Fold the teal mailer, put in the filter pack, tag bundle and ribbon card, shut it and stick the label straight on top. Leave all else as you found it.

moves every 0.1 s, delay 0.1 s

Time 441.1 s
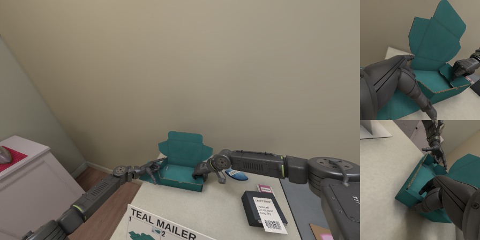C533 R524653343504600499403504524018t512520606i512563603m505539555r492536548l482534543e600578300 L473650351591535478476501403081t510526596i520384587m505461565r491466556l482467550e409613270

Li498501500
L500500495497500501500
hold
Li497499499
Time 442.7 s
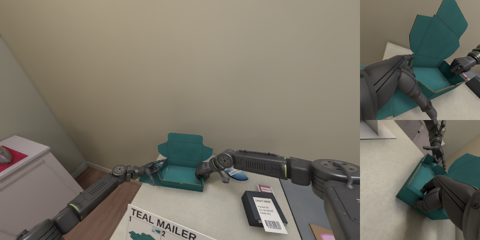C533 R527653343502600500402502519002t512529605i516544601m505544560r492537548l482534544e602578299 L472650349590534472473494404081t510526596i522383586m505461565r491466556l482467550e407611271

R500499498500500502500i500490495
Rt507537479
Rl500501500
Rt507537478 Li497502501
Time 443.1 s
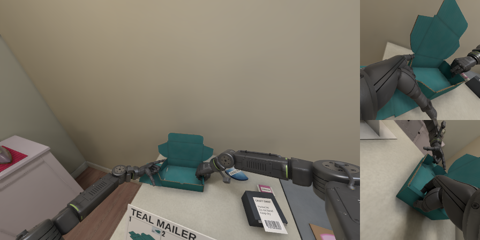C533 R527653343501600500402501518002t512529605i514544601m505544560r492537547l482535543e602578298 L472650349590534472473494404081t510526596i522383586m505461565r491466556l482467550e407612270

Ri502491496 Lm500499501
Li497502501
hold
Li497501502
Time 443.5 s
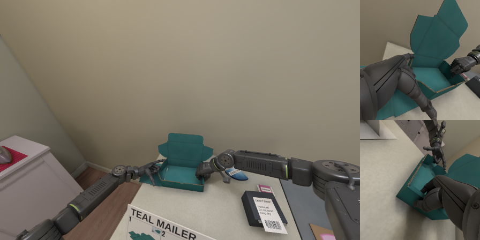C533 R527653343501600500402501518002t512529605i515544601m505544560r492537547l482535543e602578298 L472650349590534472473494404081t510526596i522384586m505460565r491466556l482467550e407612270

Rt508537478i501490495
Li497502502
hold
Ri501491496
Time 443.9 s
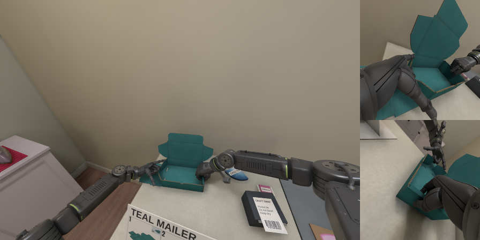C533 R527653343501600500402501518002t512529605i515544601m505544560r492537547l482535543e602578298 L472650349590534472473494404081t510526596i522384587m505460565r491466556l482467550e407612270

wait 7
Rt508538477 Li497502502
Lm500501500
hold
Rt508537478
hold
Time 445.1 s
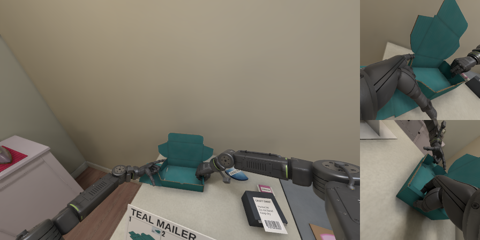C533 R527653343501600500402501518002t512529605i515545601m505544560r492537547l482535543e602578298 L472650349590534472473495404081t510526596i522384587m505461565r491466556l482467550e407612270

R500500499500500500500t508538477
R500503499499500498500
R500506499499499495500
R499508499498499494500e490498510
R500509500498499494500 Li498500500
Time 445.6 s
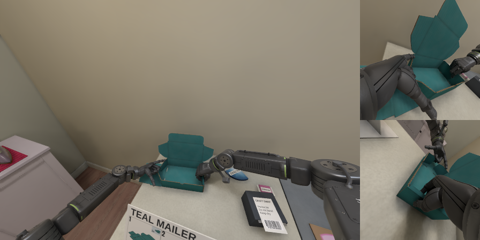C533 R528654343504600500402504517002t512530604i515545601m505544559r492537547l482535543e601578299 L472650349590534472473495404081t510526596i522384587m505461565r491466556l482467550e407612270

Rt508536478
R500508499499500498500
Rt505535480i502487493
hold
